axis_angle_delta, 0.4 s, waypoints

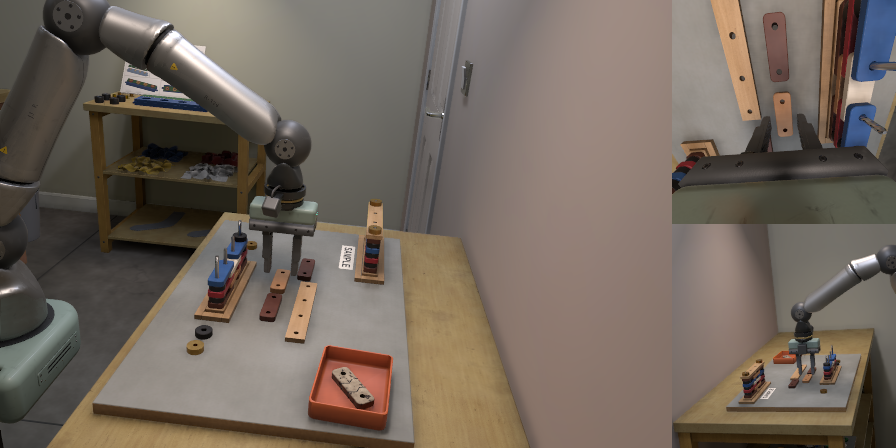R 124 -472 53, 0 0 -100, 2 100 0, 37. Base. Camera -752 -579 501, 93 2 -38, 5 -99 8

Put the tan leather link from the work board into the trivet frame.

position: 0.0 0.0 -2.1
base: 0.0 0.0 0.0
